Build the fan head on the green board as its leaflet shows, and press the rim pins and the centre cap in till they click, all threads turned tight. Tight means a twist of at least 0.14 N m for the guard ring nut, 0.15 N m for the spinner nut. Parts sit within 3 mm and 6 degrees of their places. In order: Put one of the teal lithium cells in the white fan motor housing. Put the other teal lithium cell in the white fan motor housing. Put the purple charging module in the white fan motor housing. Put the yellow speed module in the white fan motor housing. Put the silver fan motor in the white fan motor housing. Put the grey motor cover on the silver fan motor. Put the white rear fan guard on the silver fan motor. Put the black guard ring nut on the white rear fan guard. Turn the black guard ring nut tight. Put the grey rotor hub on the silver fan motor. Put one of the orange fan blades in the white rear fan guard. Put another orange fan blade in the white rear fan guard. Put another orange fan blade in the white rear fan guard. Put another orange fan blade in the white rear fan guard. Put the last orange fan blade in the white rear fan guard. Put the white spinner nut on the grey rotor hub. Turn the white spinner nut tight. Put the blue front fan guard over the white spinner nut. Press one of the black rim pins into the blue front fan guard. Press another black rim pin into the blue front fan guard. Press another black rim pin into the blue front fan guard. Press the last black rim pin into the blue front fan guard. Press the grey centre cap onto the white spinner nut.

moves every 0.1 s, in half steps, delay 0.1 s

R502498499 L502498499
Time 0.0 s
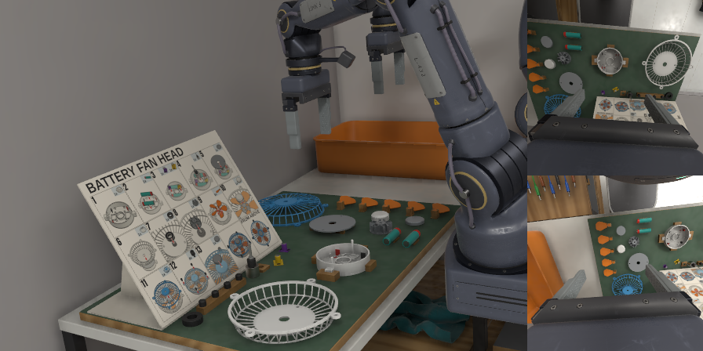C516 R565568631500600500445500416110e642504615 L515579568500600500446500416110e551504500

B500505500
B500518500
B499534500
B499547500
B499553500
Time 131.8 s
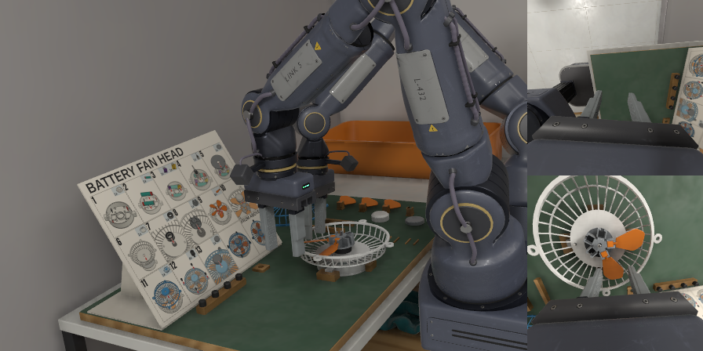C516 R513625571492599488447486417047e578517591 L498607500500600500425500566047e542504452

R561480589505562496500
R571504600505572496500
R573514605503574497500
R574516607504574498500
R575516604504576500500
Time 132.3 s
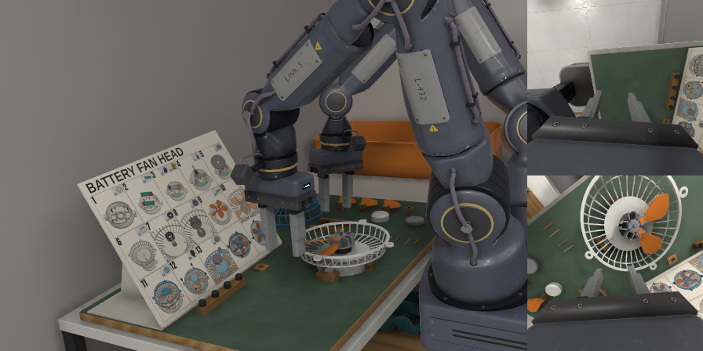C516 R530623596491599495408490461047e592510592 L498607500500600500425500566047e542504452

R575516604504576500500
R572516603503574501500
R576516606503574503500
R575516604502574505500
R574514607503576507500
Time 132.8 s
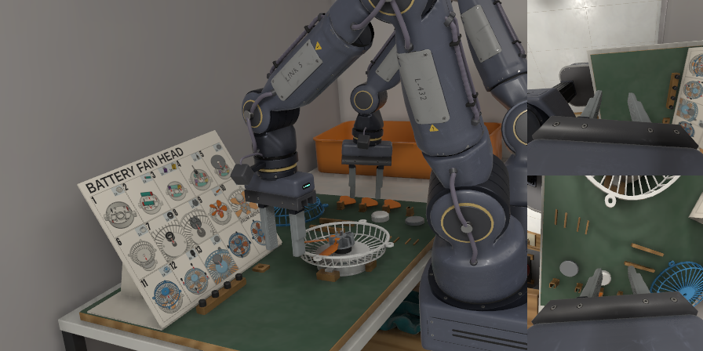C516 R549628624490599505405489529047e599510596 L498607500500600500425500566047e542504452

R569514601503572507500e514510527
R566516593503566507500
R549524566502546505500
R527528536502526504500
R510518513
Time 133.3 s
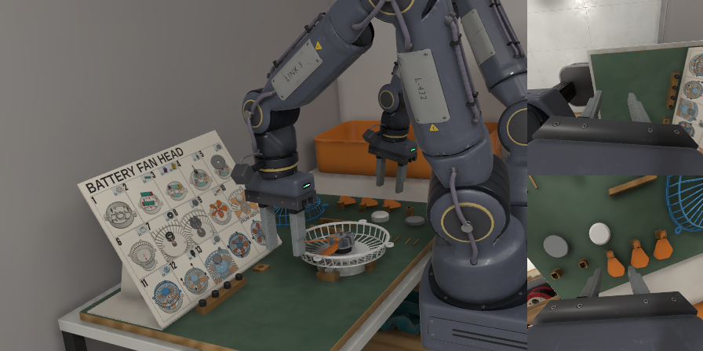C516 R565633646488599513435483574047e601513603 L498607500500600500425500566047e542504452

R503506501
hold
hold
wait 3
R499498498
hold
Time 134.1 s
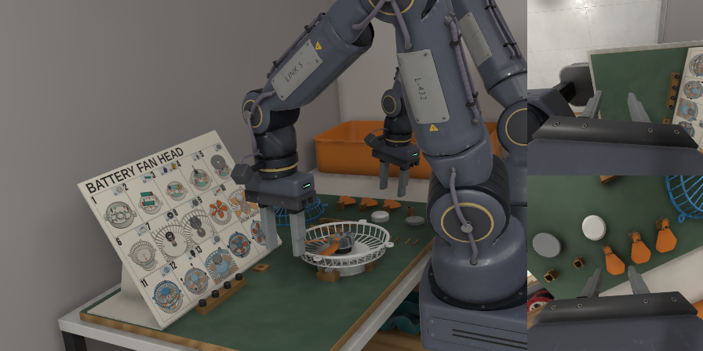C516 R565635647488598513437482576047e600514603 L498607500500600500425500566047e542504452

hold
hold
R498522501500504500500
R495544504500506500500
R496546506
R498532505500502500500
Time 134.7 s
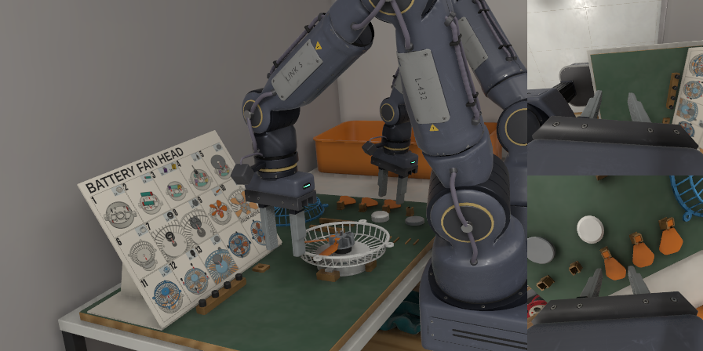C516 R564642648489598513439483577047e596518607 L498607500500600500425500566047e542504452

R499516503
hold
R501500497
R501500497500500500460
R501500497500500500460
R501500497500500500460
hold
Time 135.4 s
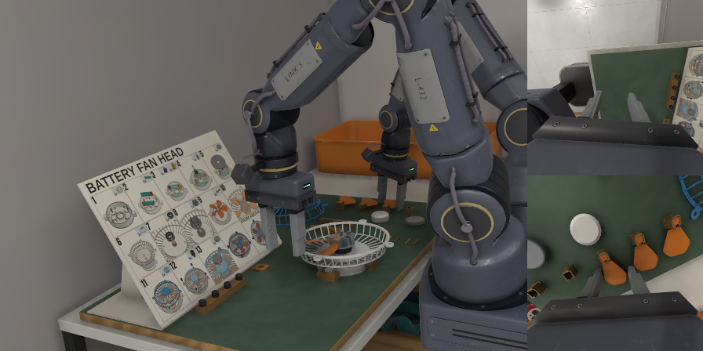C516 R564644649489598513439483578047e594519608 L498607500500600500425500566047e542504452

hold
R502498499500500500490
R502498499500500500490
R502490499500500500490
R502482499
hold
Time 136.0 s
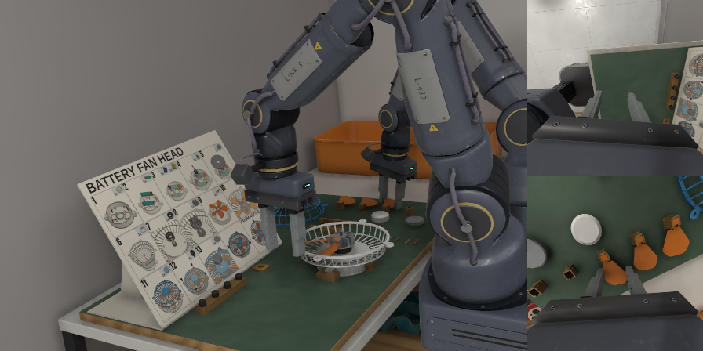C516 R564643648489599513439483578039e595518607 L498607500500600500425500566047e542504452

R502494499
hold
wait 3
R501476497
R499450498
R495436489502498499500
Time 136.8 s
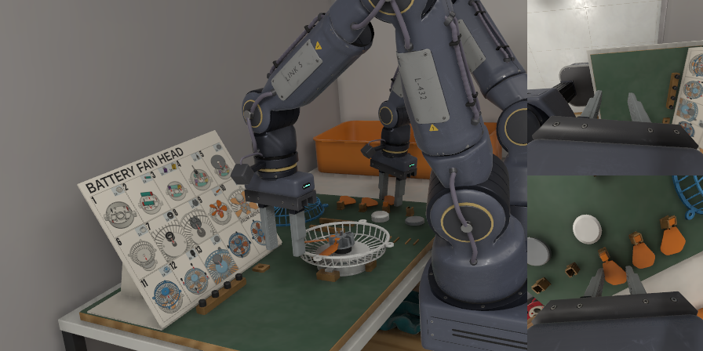C516 R564639648489599513439483578039e597515604 L498607500500600500425500566047e542504452

R488434477504494498500
R470450448506486495500
R453466420510478489500
R444480404513474485500
R441486397513474485500e459486428
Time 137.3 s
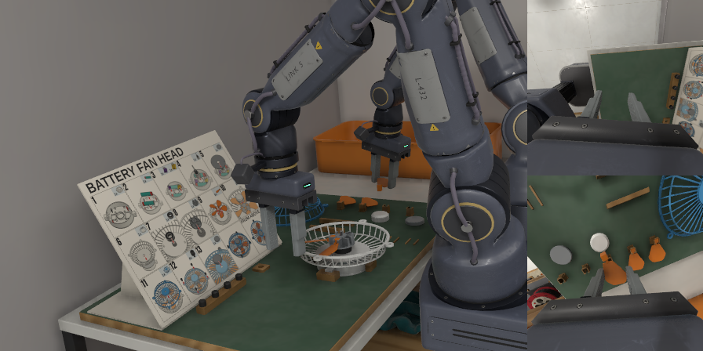C516 R556626636493598518429482568039e595508588 L498607500500600500425500566047e542504452

R441488397513474485500
R440488400511472486500
R440488395511472484500
R441488397511474484500
R441488397511474484500
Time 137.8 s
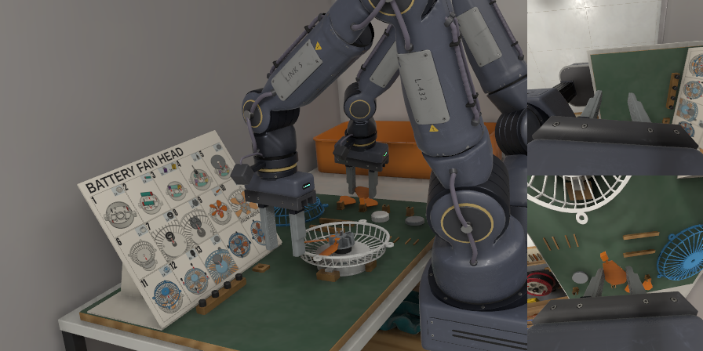C516 R540623609501596529413487547039e584507569 L498607500500600500425500566047e542505452

R439488398510472483500
R443488403510474483500
R449492411509478485500
R466506439504484489500
R482518469502492495500
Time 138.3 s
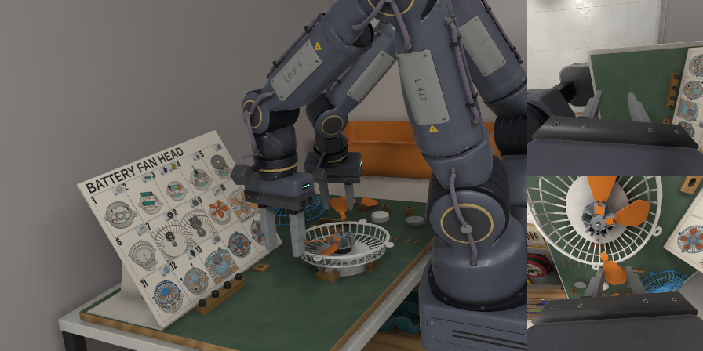C516 R525621583507592538403497526039e575512553 L498608500500600500425500566047e542505452

R493516490
R501506497500498500500
hold
hold
hold
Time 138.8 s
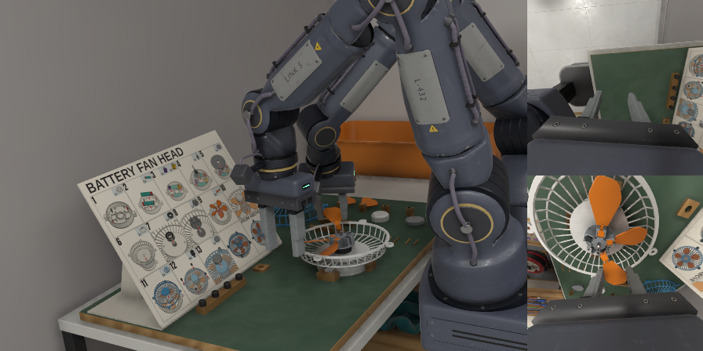C516 R523624581508592539403499523039e573513551 L498608500500600500425500566047e542505452

hold
R503500503
R504500505
hold
R503498501
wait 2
R502502499499502498500
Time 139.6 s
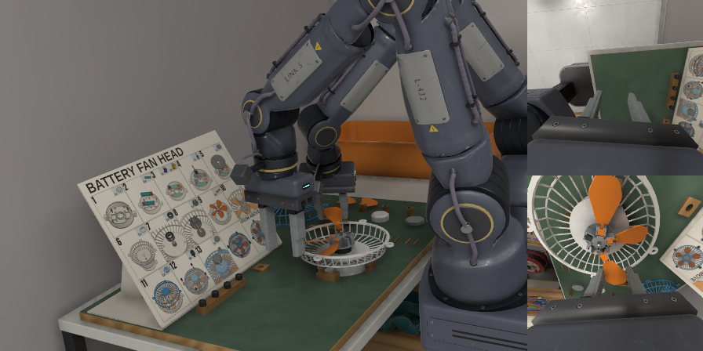C516 R524624581508592539403499523039e573513552 L498608500500600500425500566047e542505452

R503506501
R503508501
R503506501
R502504499
R499502498
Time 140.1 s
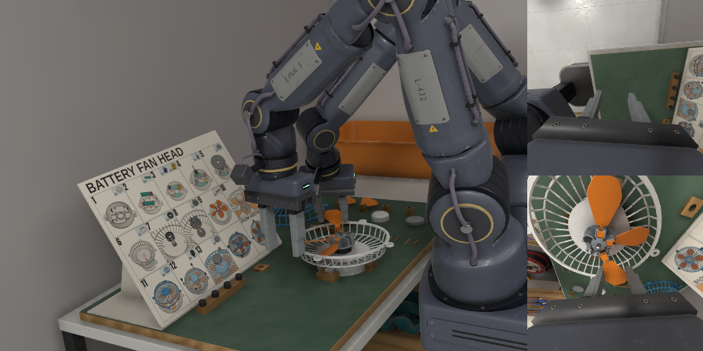C516 R524626582509592538403500524039e571514551 L498608500500600500425500566047e542505452

R497502497499494498500
R497500497497488499500
R496502495494484505500
R496504495488482512500
R496506500481480517500
